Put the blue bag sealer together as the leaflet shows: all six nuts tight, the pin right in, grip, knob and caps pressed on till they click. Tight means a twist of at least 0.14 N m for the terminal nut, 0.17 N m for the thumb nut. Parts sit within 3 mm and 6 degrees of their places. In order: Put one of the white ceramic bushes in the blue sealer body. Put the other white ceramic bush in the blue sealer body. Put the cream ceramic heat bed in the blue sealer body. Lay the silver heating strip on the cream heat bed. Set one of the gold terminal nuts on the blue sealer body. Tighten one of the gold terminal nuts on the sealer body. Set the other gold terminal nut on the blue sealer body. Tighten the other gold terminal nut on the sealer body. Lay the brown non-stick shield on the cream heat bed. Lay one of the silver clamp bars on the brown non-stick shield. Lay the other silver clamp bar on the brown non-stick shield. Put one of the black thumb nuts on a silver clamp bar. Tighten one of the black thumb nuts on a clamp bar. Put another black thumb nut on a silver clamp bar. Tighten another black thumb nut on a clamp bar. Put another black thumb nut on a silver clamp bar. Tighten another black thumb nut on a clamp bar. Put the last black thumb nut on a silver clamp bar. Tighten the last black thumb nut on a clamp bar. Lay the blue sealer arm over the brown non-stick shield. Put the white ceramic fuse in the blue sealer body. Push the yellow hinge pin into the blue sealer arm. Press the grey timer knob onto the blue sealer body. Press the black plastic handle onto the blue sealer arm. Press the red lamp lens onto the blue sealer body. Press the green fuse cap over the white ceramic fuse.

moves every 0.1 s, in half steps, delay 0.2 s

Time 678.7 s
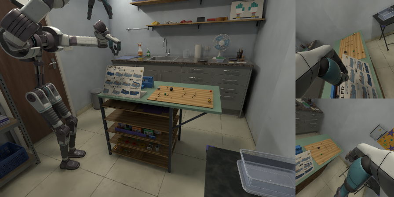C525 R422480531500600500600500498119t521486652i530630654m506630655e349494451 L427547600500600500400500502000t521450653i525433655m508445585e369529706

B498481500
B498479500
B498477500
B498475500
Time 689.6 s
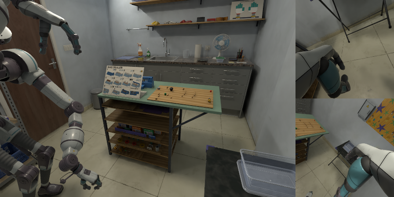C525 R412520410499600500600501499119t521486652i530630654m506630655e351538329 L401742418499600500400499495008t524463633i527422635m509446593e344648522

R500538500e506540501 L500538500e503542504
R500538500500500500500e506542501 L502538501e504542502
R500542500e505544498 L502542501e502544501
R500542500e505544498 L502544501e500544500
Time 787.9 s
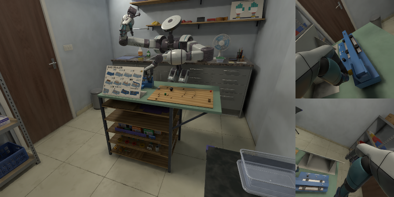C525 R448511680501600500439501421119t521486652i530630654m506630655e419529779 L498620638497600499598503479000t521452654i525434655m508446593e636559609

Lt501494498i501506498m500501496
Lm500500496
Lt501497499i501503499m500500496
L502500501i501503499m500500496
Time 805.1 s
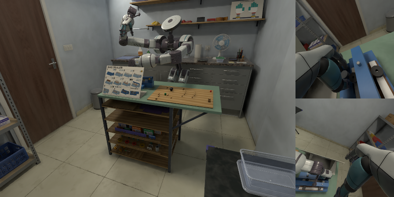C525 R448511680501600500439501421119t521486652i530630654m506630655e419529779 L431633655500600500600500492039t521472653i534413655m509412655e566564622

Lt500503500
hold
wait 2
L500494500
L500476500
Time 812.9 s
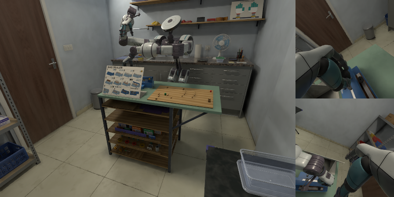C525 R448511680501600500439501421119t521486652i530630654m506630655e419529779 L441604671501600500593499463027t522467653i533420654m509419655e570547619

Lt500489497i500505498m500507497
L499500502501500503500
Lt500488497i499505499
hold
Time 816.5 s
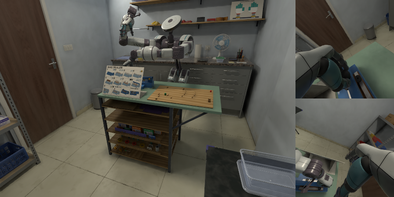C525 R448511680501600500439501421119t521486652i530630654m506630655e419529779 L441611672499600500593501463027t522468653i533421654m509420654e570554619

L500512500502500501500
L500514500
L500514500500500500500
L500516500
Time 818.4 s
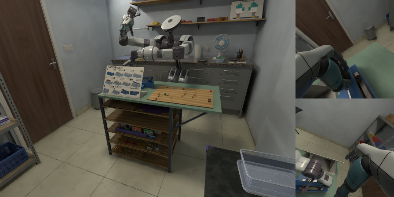C525 R448511680501600500439501421119t521486652i530630654m506630655e419529779 L441612672497600501593503463031t522470654i534420654m508419655e571554619

Lt500505500i500493500m500493500
Lt500502500
Lt500499500
L500490500m501500499
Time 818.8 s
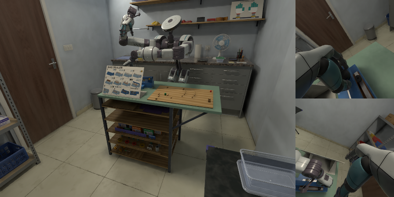C525 R448511680501600500439501421119t521486652i530630654m506630655e419529779 L441612672497600501593503463041t522474653i534414654m508413655e571555619

L500470500
L509446495
L528428489e529458487
L558434477e556460476
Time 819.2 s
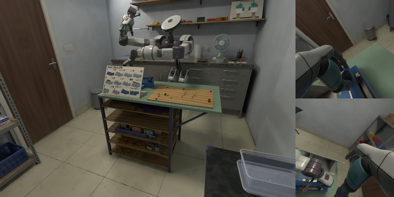C525 R448511680501600500439501421119t521486652i530630654m506630655e419529779 L441608672497600501593503463040t522473653i534412654m509412654e571553619

L590464466e587480469
L612500457e611502465
L619514454501500498500e622508469
L620522454e621516475
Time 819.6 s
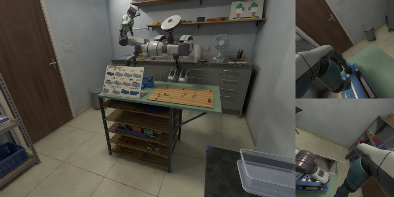C525 R448511680501600500439501421119t521486652i530630654m506630655e419529779 L455597667497600500593503463040t522473653i534412654m509412654e583547614

L620518456e627512482
L620522456e625512490
L620518456e623510498
L620522456e627512504
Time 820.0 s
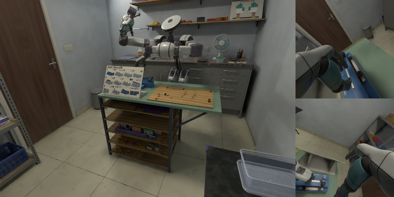C525 R448511680501600500439501421119t521486652i530630654m506630655e419529779 L481601657497600500593503463040t522473653i534412654m509412654e609549608

L620520454502500496500e625510513
L620520454e626508520
L620522454e629508528
L620522456e625508535
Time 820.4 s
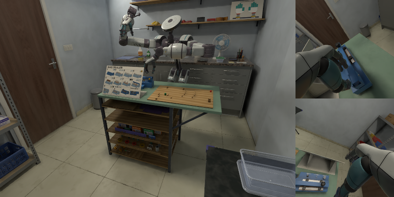C525 R448511680501600500439501421119t521486652i530630654m506630655e419529779 L506604647497600500593503463040t522473653i534412654m509412654e637551609

L618520455e622506542
L620520456e618504549
L620520454500500496500e614496554
L620522454
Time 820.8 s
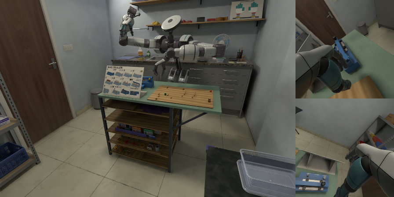C525 R448511680501600500439501421119t521486652i530630654m506630655e419529779 L531609638497600500593503463040t522473653i534412654m509412654e665553616

L619520454
L620520454
L620520454
L620520454
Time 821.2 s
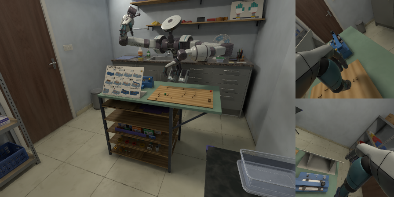C525 R448511680501600500439501421119t521486652i530630654m506630655e419529779 L556613629498600500593502463040t522473653i534412654m509412654e688553629

L620520454
L620520454
L620520454
L620520456500500496500
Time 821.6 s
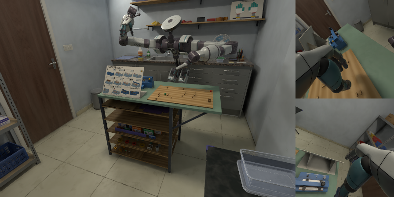C525 R448511680501600500439501421119t521486652i530630654m506630655e419529779 L585617618498600500593502463040t522473653i534412654m509412654e710549648

L618520455e544490555
L618520455e539496552
L620520454
L620520454
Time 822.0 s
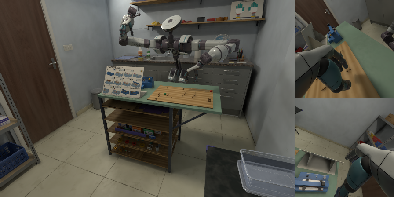C525 R448511680501600500439501421119t521486652i530630654m506630655e419529779 L607621609499600500593501463040t522473653i534412654m509412654e718547658

L620522456
L612518457
L601516463e512500521
L584514470e508504515
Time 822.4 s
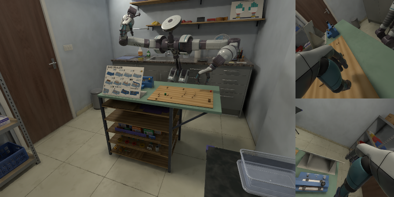C525 R448511680501600500439501421119t521486652i530630654m506630655e419529779 L632624600499600500593501463040t522473653i534412654m509412654e724545668

L562510477500500496500
L538506485
L515504492
hold
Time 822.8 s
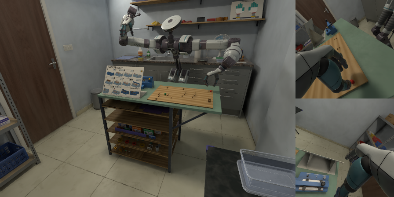C525 R448511680501600500439501421119t521486652i530630654m506630655e419529779 L649627594499600500593500463040t522473653i534412654m509412654e727545672

hold
hold
L500514500t500496500i500502500m500502500
L499532497t500494500i500504500m500504500
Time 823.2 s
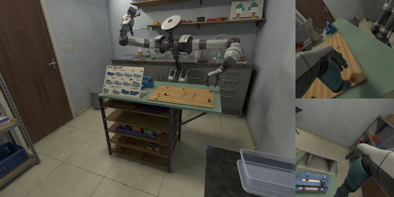C525 R448511680501600500439501421119t521486652i530630654m506630655e419529779 L649627593500600500593500463040t522473653i534412654m509412654e726545671

L499548497
L497554496t500495500i500504500m500504500
L498546499t500496500i500504500m500504500
L500532500t499496500i500504500m500504500
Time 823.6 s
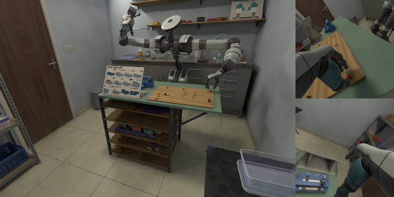C525 R448511680501600500439501421119t521486652i530630654m506630655e419529779 L649635593500600500593500463031t522467653i534416654m509416654e725545669

L502514501t499496500i500504500m500504500
L500504500t500496500i500504500m500504500
Lt500495500i500504500m500504500
Lt500495500i500504500m500504500
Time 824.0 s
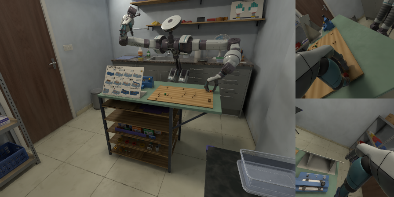C525 R448511680501600500439501421119t521486652i530630654m506630655e419529779 L649640593500600500593500463021t521462653i534421654m509421654e724546667

Lt500495500i500504500m500504500
Lt500495500i500504500m500504500
Lt500495500i500504500m500504500
Lt500500499i500502500m500504500
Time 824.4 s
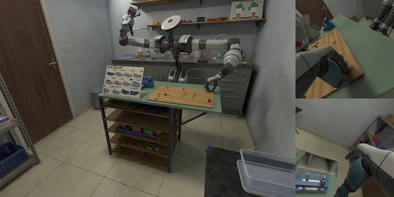C525 R448511680501600500439501421119t521486652i530630654m506630655e419529779 L649640593500600500593500463010t522457654i534426654m509426654e724546667

Lt500497499m500501500
Lt501492498i499503499m500502499
Lt501488496i499504498m499503498
Lt501491497m499503498
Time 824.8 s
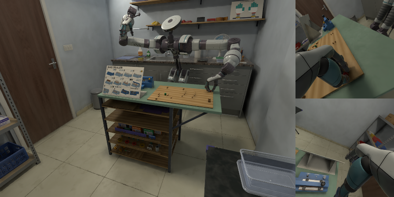C525 R448511680501600500439501421119t521486652i530630654m506630655e419529779 L649640593500600500593500463008t521456653i534428655m509428655e724546667

Lt500491498
Lt500492498i499505499m500504499
hold
L500496500
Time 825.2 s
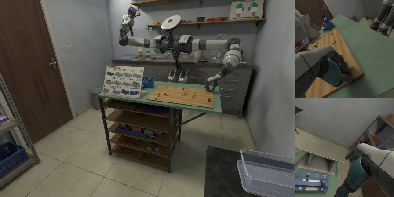C525 R448511680501600500439501421119t521486652i530630654m506630655e419529779 L649640593500600500593500463005t521454653i534428654m508428654e724546667

L500480500t501491497m500504498
L495462502i499505498
L467450508500498500500
L435448519500496500500
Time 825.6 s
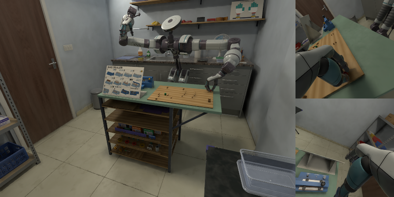C525 R448511680501600500439501421119t521486652i530630654m506630655e419529779 L649638593500600500593500463005t522453653i534428655m509428654e724546668

L404460527500496500500t501490497m500504498e495508488
L388476529500494500500
L379484529499494502500t501489497i499506498m500505498
L380488535501494503500
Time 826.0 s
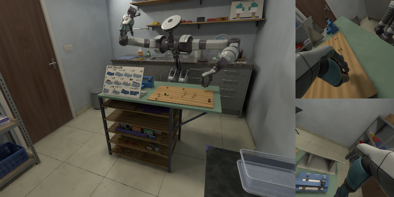C525 R448511680501600500439501421119t521486652i530630654m506630655e419529779 L634628597501600500594499466005t522453653i534428654m509429654e725546668

L380486535501494503500
L379484534499494502500
L379484534499494502500
L379484534499494502500
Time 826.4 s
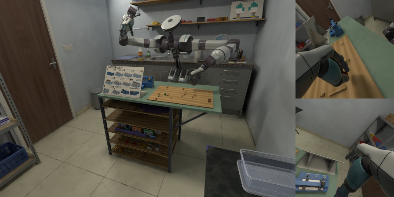C525 R448511680501600500439501421119t521486652i530630654m506630655e419528779 L608625604501600500595499470005t522453653i534428654m509428654e719547659

L379486534501494503500
L379486534501494503500
L379484534499494502500
L379484534499494502500e428514433
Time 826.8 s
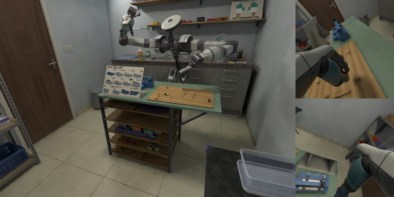C525 R448511680501600500439501421119t521486652i530630654m506630655e419528779 L582622612501600500597499474005t522453653i534428654m509428654e709550647

L379484534499494502500e423508433
L379484534499494502500e416506434
L379484534499494502500e408508437
L380484535499494502500e402504441
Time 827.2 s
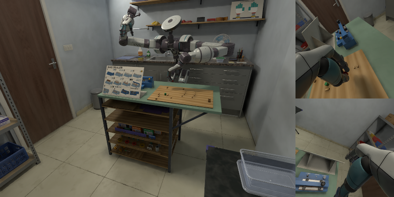C525 R448511680501600500439501421119t521486652i530630654m506630655e419529779 L557618619501600500598499479005t522453653i534428654m509428654e693553633

L380486535499494502500
L379486534499494502500
L379486534499494502500e384504454
L379486534499494502500e382496460
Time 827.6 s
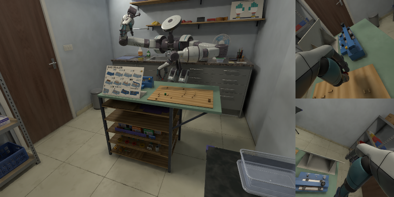C525 R448511680501600500439501421119t521486652i530630654m506630655e419529779 L531615627501600500599499483005t522453653i534428654m509428654e672554619

L379484532499494502500e378496467
L379486534499494502500e377498473
L379484534499494502500e378496480
L379486534499494502500e372498488
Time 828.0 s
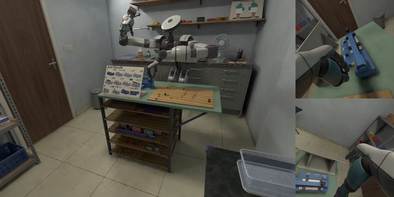C525 R448511680501600500439501421119t521486652i530630654m506630655e419529779 L506611634501600500599499487005t522453653i534428654m509428654e646554611

L379484532499494502500e377498496
L379488532499494502500e374496503
L379494534499494502500e378496509
L381506533499494502500e378502516
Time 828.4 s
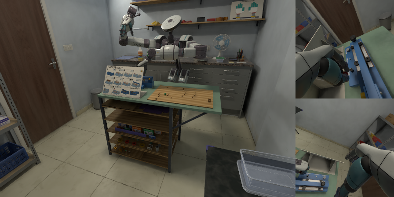C525 R448511680501600500439501421119t521486652i530630654m506630655e419528779 L480608641501600501600499492005t522453653i534428654m509428654e619553608

L392534529496494503500e392518520
L410566525496494503500e409534522
L440588517499496502500e439548519
L470590507e469550514
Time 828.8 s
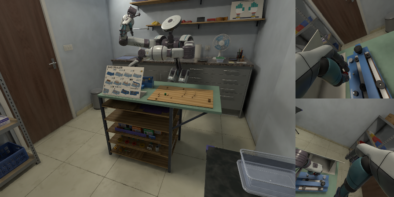C525 R448511680501600500439501421119t521486652i530630654m506630655e419529779 L456612649501600500600499496005t522453653i534428654m509428654e593553611

L491576500
L499554497
L500526500
hold
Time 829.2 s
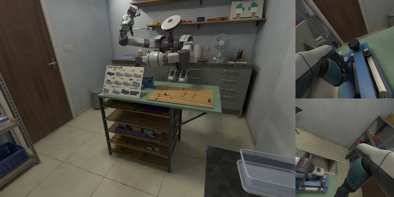C525 R448511680501600500439501421119t521486652i530630654m506630655e419529779 L450628650501600500600499497005t522453653i534428654m509428654e584562614

hold
hold
L501502498
L503502495
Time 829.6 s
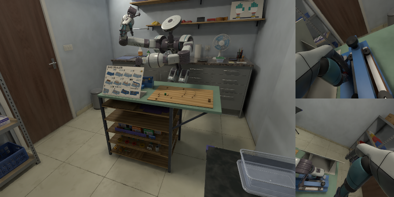C525 R448511680501600500439501421119t521486652i530630654m506630655e419529779 L450630650500600500600500497005t522453653i534428654m509428654e584564615

L506504492
L505506494
L502510496
L500512500
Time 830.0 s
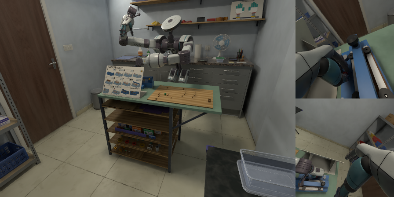C525 R448511680501600500439501421119t521486652i530630654m506630655e419529779 L451631649500600500600500497005t522453653i534428654m509428654e585565615

L500512500
L500510500
L500510500
L500512500
